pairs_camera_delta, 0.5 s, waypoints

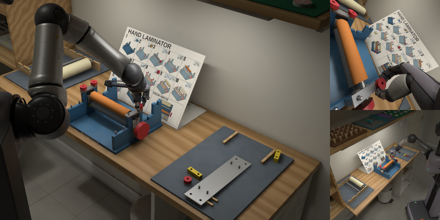R -91 -16 1469, -2 84 54, 32 -50 80, 24, tips 9 21 104, 21 56 106, 5 57 105, -8 36 47. Base. Camera 1779, 2 -84 -54

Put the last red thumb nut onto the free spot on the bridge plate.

position x=+0 y=+1 z=+0 rotation rx=-0.1 ry=+0.1 rz=+0.0 grip=+9 thumb thumb_x=+4 thumb_y=-4 thumb_z=+0 index index_x=-1 index_y=+6 index_z=+0 middle middle_x=+0 middle_y=+4 middle_z=+0 ring ring_x=+0 ring_y=-2 ring_z=+8 | base forward=+0 left=+0 turn_left=+0.0
